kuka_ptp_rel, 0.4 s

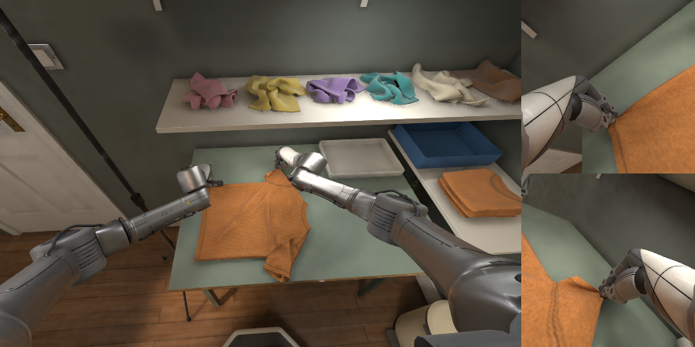R joints 44 23 -62 50 30 -8 28, 803 -125 830, 30 17 -94, 81 47 34, 0, tips 18 45 135, 25 51 135, 8 53 136, -11 52 132. L joints 36 30 -62 75 7 -50 71, 718 173 828, 8 0 -100, -100 -2 -8, 0, tips 18 -46 134, 26 -53 135, 6 -52 136, -11 -52 131. Torso joints 880. Base. Camera 134 -4 1574, 64 -4 -76, -6 -100 0

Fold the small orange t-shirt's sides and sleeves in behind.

R: PTP_REL {A1 0.54, A2 0.05, A3 -0.62, A4 -0.37, A5 0.71, A6 0.20, A7 0.04}
R: GRIP(20.5)
R: SET_thumb({thumb_x -8.4, thumb_y -57.7, thumb_z 24.0})
R: SET_index({index_x 6.4, index_y 36.8, index_z 12.2})
R: SET_middle({middle_x 1.4, middle_y 31.7, middle_z 6.5})
R: SET_ring({ring_x 0.0, ring_y 18.8, ring_z -0.2})
